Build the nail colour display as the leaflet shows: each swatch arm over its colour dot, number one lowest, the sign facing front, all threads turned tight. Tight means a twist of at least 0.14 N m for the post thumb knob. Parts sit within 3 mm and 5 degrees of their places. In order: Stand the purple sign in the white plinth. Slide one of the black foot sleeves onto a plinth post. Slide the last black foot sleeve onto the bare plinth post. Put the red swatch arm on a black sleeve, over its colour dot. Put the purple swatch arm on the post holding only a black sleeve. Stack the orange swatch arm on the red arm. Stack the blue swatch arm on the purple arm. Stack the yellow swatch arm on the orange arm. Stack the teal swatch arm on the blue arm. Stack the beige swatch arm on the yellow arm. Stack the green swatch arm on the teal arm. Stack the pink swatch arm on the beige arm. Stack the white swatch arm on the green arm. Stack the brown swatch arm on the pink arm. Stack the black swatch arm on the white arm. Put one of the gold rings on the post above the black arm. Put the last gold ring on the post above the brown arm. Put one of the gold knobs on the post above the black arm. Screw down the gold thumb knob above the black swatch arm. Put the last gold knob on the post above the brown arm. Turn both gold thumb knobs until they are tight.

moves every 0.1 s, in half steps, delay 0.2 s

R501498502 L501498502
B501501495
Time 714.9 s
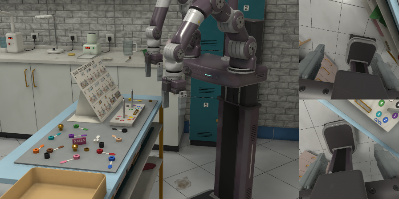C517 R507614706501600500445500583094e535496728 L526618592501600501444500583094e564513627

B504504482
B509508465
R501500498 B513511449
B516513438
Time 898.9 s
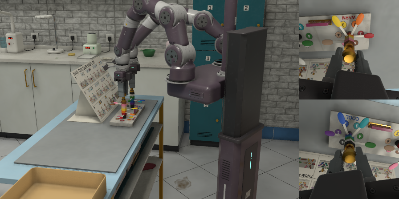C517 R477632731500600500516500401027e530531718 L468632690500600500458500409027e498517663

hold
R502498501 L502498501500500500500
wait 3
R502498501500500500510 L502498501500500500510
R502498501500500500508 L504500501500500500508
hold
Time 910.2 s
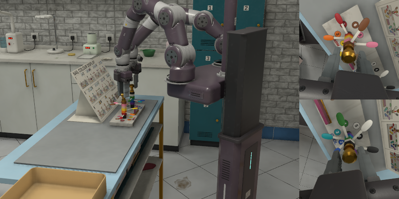C517 R477633731500600500401500514035e530532718 L469633690500600500421500561035e498517664

R502498501500392500500 L502498501502390501500
R502498499500392500500 L504498499500390500500
R502498499500396500500 L504498499500394500500
R502498501500428500500 L502498501500426500500
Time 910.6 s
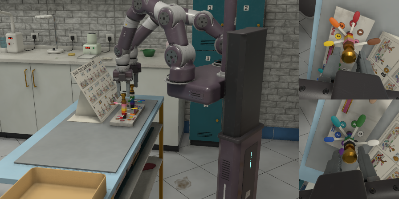C517 R477633731501600500420501439035e530532718 L468633690500600500401500485035e498517664

R502498501500468500500 L502498501500468500500
L502498501500494500500
R502498499499500502486 L502498499500500500486
hold
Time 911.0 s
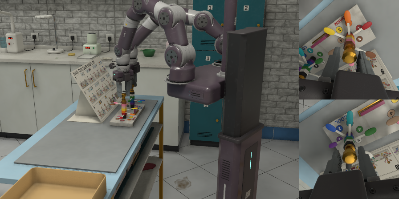C517 R477633731501600500453500412035e530532718 L469633690500600500417500445035e498517664

hold
hold
R504498499500500500493
R504498499500500500504
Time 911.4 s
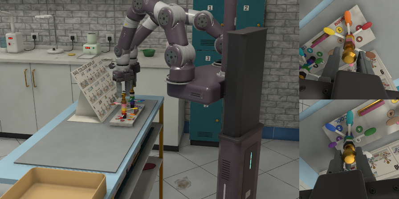C517 R477633731500600500453500412027e530532718 L468633690500600500417500445035e498517664

R504498499500504500500 L504498501500504500500
R504498501500536500500 L504498501500536500493
R504498501500578500500 L504498501499578502504
R504498499499602502500 L504498501499604502500
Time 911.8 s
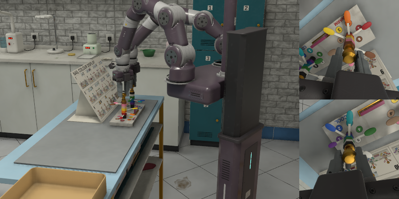C517 R477633731500600500449500414027e530532718 L468633690500600500415500448026e498517664

R504498499499604502500 L504498501499608502500
R504498499500584500500 L504498501500588500500
R504498499500556500500 L502498501500558500500
R504498499500540500500 L502498501499540502500
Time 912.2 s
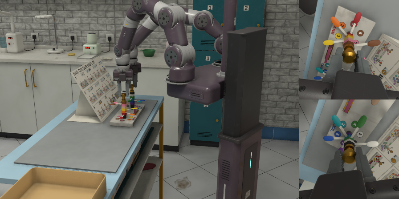C517 R477633731500600500406500467027e530532718 L468633690500600500401500517026e498517664

R504498499500536500500 L502498501499536502500
R504498499500536500500 L502498501500536500500
R504498501499538502500 L502498501502538501500
R504498501499560502500 L502498501501560502500
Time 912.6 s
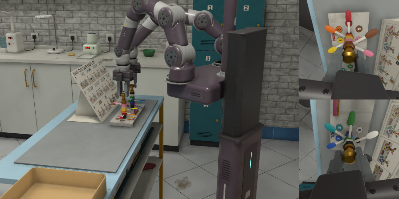C517 R477633731500600501400500497027e530532718 L469633690500600500412500547026e497517664

R504498501499588502500 L502498501499590502500
R504498501499602502500 L502498501499606502500
R504498501499608502500 L502498501499610502500
R504498501499608502500e499498502 L502498501499610502500e503506497
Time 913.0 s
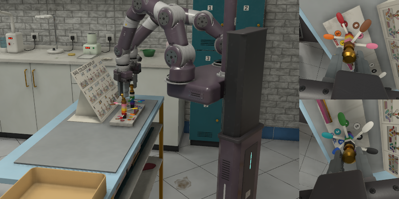C517 R477633731500600500411500546027e530532718 L469633690500600500446500584026e497517664

R504498501499608502500 L502498501499610502500
R504498499499608502500 L502498501499612502500
R504498501500610500500 L502498501499612502500
R504498501500608500500 L502498501499610502500
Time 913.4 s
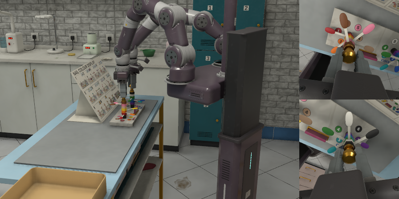C517 R477633731500600500470500595027e530532718 L469633690500600500523500597026e498517663

R504498501499608502500 L501498502499610502500
R504498501499608502500 L501498502499612502500
R504496501499608502500 L503498503501610502500
R504496501499608502500 L503498503501610502500
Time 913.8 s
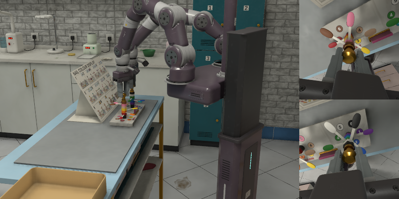C517 R477633731500600500547500588027e530532718 L469633690501600500587499550026e498517663

R504496501499608502500 L503498503499610502500
R504496501499610502500 L503498503499612502500
R504496501499610502500 L503498503501612502500
R504496501499608502500 L504498501501612502500
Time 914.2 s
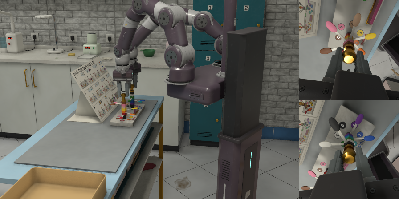C517 R477633731501600500596499529027e530532718 L468633690501600500596499473026e498517663

R504496501499608502500 L504498501501612502500
R504496501501608502500 L504496501501610502500
R504496501501610502500 L504496501501610502500
R504496501501608502500 L504496501501610502500
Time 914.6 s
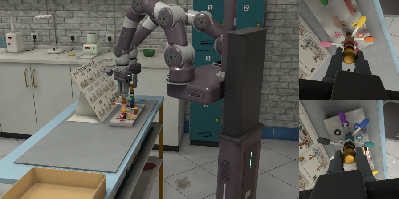C517 R477633731501600500588499452027e530532718 L468633690501600500546499411026e498517663

R504496501501606502500 L504496501501608502500
R504496501501574502500 L504496501501574502500
R504496501501532502500 L504496501500534500500
L504496501500508500500
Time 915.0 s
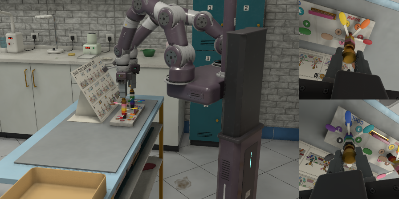C517 R477633731501600500530500405027e530532718 L468633690500600500471500404026e498517663

hold
R504496501502500501510 L504496501500498500510
R504496501502500501508 L504498501500498500508
R504498499
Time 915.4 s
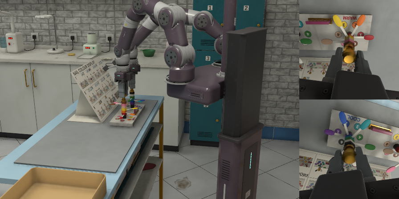C517 R477633731500600500524500403028e530532718 L468633690500600500464500407026e498517663

R502500499
R500500500500496500500 L502498499500498500500
R500500500500464500500 L502498499500464500500
R502498499500422500500 L502498499502420501500
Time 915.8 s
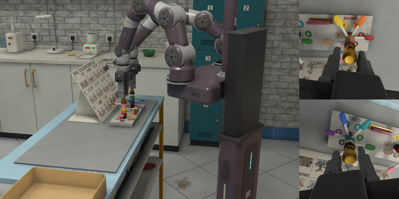C517 R477633731500600501524501403035e530532718 L469633690500600500465500406034e498517664

R504496499500398500500 L502498501502396501500
R504498499501392498500 L502498499500390500500
R502500501501390498500 L502498499501388498500
R502498501500390500500 L502500501501388498500
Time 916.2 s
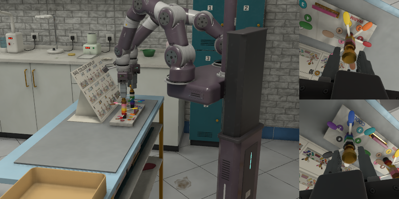C517 R477633731500600500572500431035e530532718 L469633690500600501521501402034e498517663

R502498501500392500500 L502500501500390500500
R502498499501392498500 L504498499500390500500
R502498499501392498500 L504496499500388500500
R502498499500390500500 L502498499501388498500
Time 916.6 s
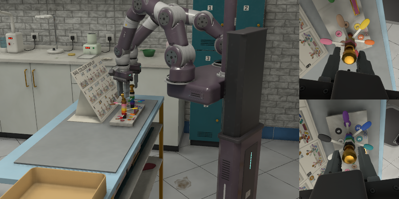C517 R477633731500600501600500503035e530532718 L468633690500600500585500447034e498517664

R502498501500392500500 L502498501501390498500
R502498501501392498500 L502498501500390500500
R502498501501392498500 L502498501500390500500
R504498499500390500500 L502498499502388501500
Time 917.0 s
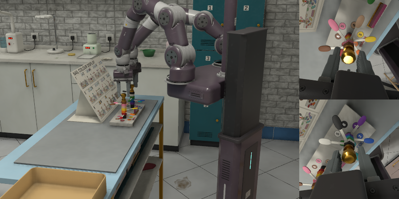C517 R477633731500600500568500573035e530532718 L469633690500600500597500525034e498517664

R504498499500390500500 L502498499502388499500
R502498499501392498500 L502498499501388498500
R502498499501392498500 L502498501501390498500
R502498501500392500500 L502498501500390500500
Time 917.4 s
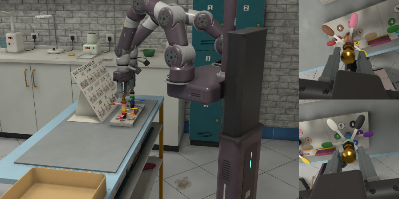C517 R478633731500600500496500600035e530532718 L469633690500600500548500588034e498517664

R502498501500390500500 L502498499500388500500
R502498499502392501500 L504498499502388501500
R502498499502392501500 L502498499502388501500
R502498499500392500500 L502498501500390500500
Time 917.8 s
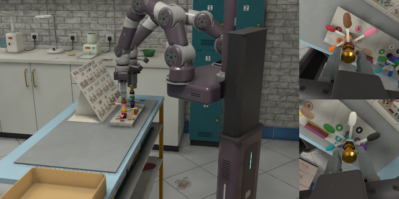C517 R477633731500600500426500567035e530532718 L469633690500600500470500595034e498517664

R502498501501392498500 L502498501501390498500
R502498501501390498500 L502498501502390501500
R502498501500392500500 L502498499502390501500
R502498499500392500500 L502498499500388500500
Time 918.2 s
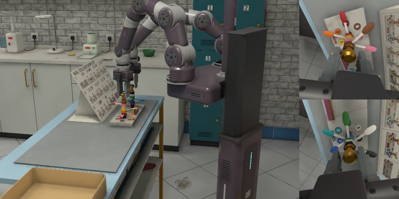C517 R477633731501600500400501495035e530532718 L469633690500600500410500544034e497517664

R502498499500392500500 L502498499500388500500
R502498499500392500500 L502498501500392500500
R502498501500426500500 L502498501500426500500
R502498501500468500500 L502498501500468500500
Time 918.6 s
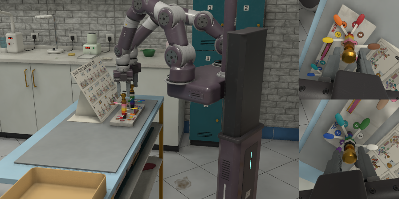C517 R477633731501600500433500425035e530532718 L469633690500600500406500465034e497517664

hold
R504498499499502502486 L502498499500500500486
hold
hold
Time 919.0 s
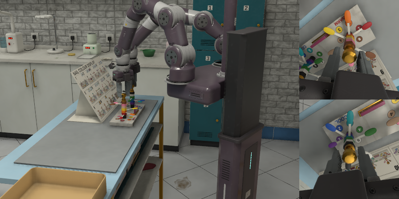C517 R477633731500600500453500412035e530532718 L468633690500600500417500444034e497517664

R504498501500500500500 L504498499
R504498501500502500493 L504498499500504500493
R504498501500536500504 L504498499500536500504
R504498501500578500500 L504498499500580500500
R504498501500602500500 L504498499499604502500
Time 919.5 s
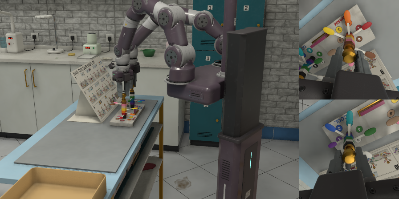C517 R477633731500600500450500414027e530532718 L468633690500600500415500447026e497517664

R504498501500608500500 L504498499499610502500
R504498501499610502500e496498501 L502498499499610502500
R504498501499610502500e497494503 L502498499499610502500e503506497
R504498501499610502500 L502498499499610502500
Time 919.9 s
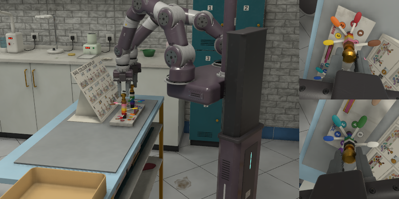C517 R477633731500600500405500469027e530532718 L469633690500600500402500519026e497516664

R504498501499610502500 L502498499499612502500
R504498501499610502500 L502498501499612502500
R504498501499610502500 L502498501499612502500
R504498501500608500500 L502498501499610502500
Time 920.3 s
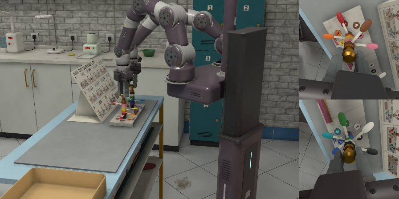C517 R477633731500600500411500546027e530531718 L469633690501600500446500584026e498517663

R504498501500610500500 L502498501499610502500
R504498501499610502500 L502498501499610502500
R504498501499608502500 L501498502499610502500
R504498499500608500500 L501498502499610502500
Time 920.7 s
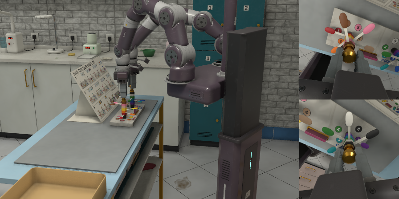C517 R477633731500600500470500595027e530532718 L469633690501600500523500597026e498517663

R504498499500608500500 L501498502501610502500
R504498499499608502500 L501498502501612502500
R504498499499608502500 L501498502501612502500
R504498499499610502500 L501498502499612502500
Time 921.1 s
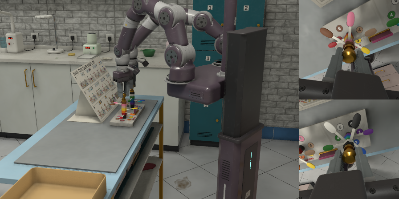C517 R477633731500600500547500588027e530532718 L469633689501600500586499551027e498517663

R504498499499610502500 L503498503499610502500
R504496499499610502500 L503498503501612502500
R504496501499608502500 L503498503501612502500
R504496501499608502500 L503498503501612502500
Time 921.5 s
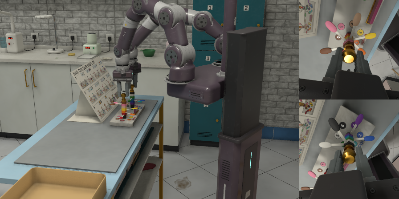C517 R477633731501600501596499529027e530532718 L468633689501600500596499473026e497517663

R502496501499608504500 L503498503501610502500
R502496501499610504500 L505498504501610502500
R504496501501610502500 L505498504501610502500
R504496501501608502500 L506498502501612502500
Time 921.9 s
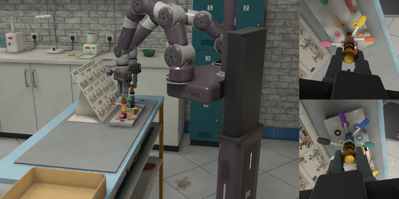C517 R477633731501600500588499452027e530532718 L468633689501600500547499412026e497517664

R504496501501604502500 L506496502501610502500
R504496501501574502500 L506496502500576500500
R502496501501532502500 L504496501500532500500
hold
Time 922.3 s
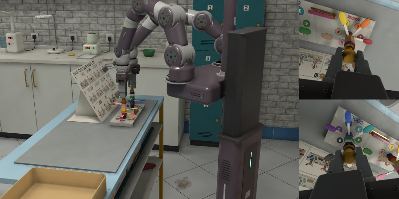C517 R477633731501600500531500405027e530532718 L468633690500600500471500404026e498517664

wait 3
R504496501
R504494501
hold
hold
R504494501500500500510 L506498502500500500510
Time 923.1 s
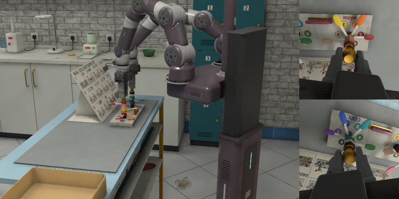C517 R477633731500600500524500403027e530532718 L468633690500600500464500407026e498517664

R504494501500500500508 L504498501500500500508
L504498499
R504500499
R502500499500484500500 L502498499500482500500
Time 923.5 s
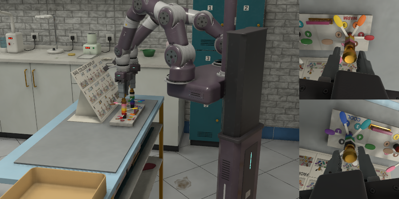C517 R477633732500600500524500403035e530531718 L469633690500600500464500407034e498517664

R502500499500444500500 L502498501500442500500
R502498499502408501500 L502498501502406501500
R502498501502392501500 L502498501502390501500
R502498501501392498500 L502498499500390500500
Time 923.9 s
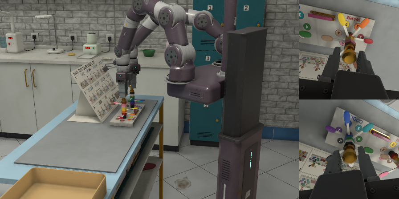C517 R477633731500600500557500418035e530531718 L469633690500600500501500400034e498517664

R502498501501392498500 L502498499501388498500
R502498499501392498500 L502498501501390498500
R504498499500392500500 L502498499500390500500
R504498499500392500500 L502498499500390500500
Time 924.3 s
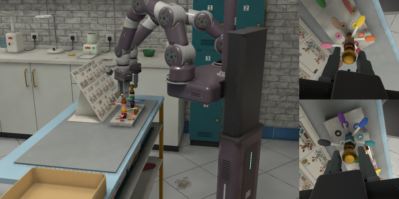C517 R477633732500600501599500483035e530532718 L469633690500600500573500432034e498517664

R504498501501392498500 L502498499500390500500
R502500499501392498500 L502498501501390498500
R502500499501390498500 L502498501502388499500
R502498501500392500500 L502498499500390500500
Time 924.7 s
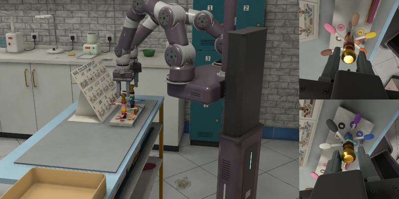C517 R478633732500600500581500558035e530532718 L469633690500600500600500506034e497517664

R502498501500392500500 L504498499500390500500
R502498499501390498500 L504498501500388500500
R502498499501392498500 L502500499501390498500
R502498499500392500500 L502500499502390499500
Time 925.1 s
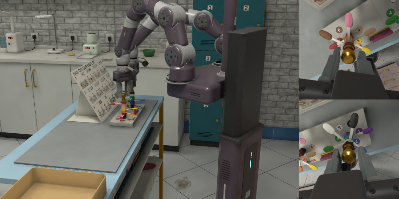C517 R477633732500600500516500599035e530532718 L469633690500600500565500576034e498517664

R502498501500392500500 L502498499502390501500
R502498501500392500500 L502498501500388500500
R504498501502392501500 L502498501501388498500
R502498499502390501500 L502498499501388498500
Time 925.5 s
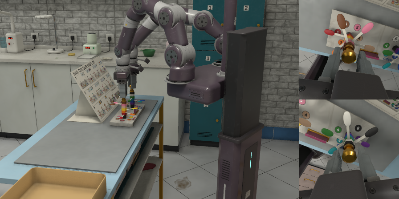C517 R477633732500600500441500581035e530532718 L469633690500600500490500599034e497517664

R502498499501390498500 L502498499500390500500
R502498499501392498500 L502498499500390500500
R502498501500392500500 L504498501502388501500
R502498501500392500500e499500502 L504498501502390501500e506504495
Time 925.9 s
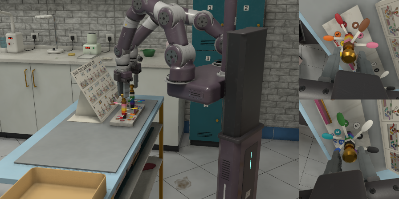C517 R477633731501600500401501514035e530532718 L468633690500600500421500561034e497517664

R502498499502392501500 L502498499500390500500
R502498499502390501500 L502498499500388500500
R502498499500392500500 L502498499500390500500
R502498501501408498500 L502498501500406500500
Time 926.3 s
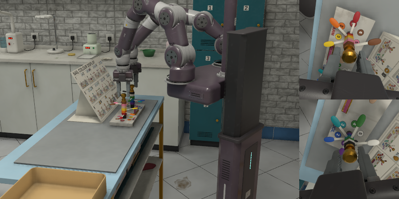C517 R477633731500600501420500440035e530531718 L469633690500600500401500485034e498517663

R502498501500448500500 L502498501500448500500
L502498501502482501500
hold
R504498499500502500486 L502498499500502500486
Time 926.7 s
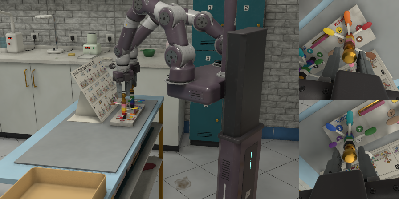C517 R477633732500600500453500412035e530532718 L469633690500600500417500444034e498517663

hold
R502498501500500500500
hold
R502498501500516500500 L504498501500516500493
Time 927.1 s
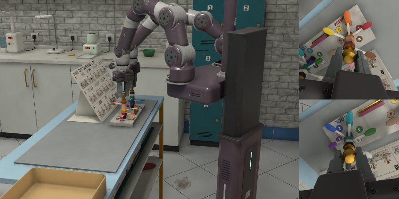C517 R477633731500600500453500412027e530531718 L468633690500600500416500445026e498517663

R502498501500558500493 L504498501499558502504
R502498501500592500504 L504498501499594502500
R504498501499606502500 L504498501499610502500
R503498503499608502500 L504498501499612502500
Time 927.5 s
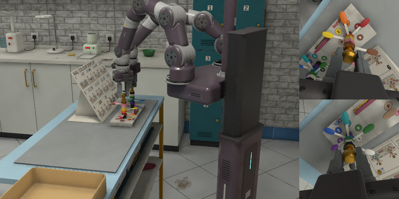C517 R477633731500600500424500435027e530532718 L468633690500600501402500479026e498517663

R503498503499608502500 L502498501499610502500
R503498503499608502500 L502498501499610502500
R503498503499610502500 L502498501499612502500
R503498503500608500500 L502498501499610502500
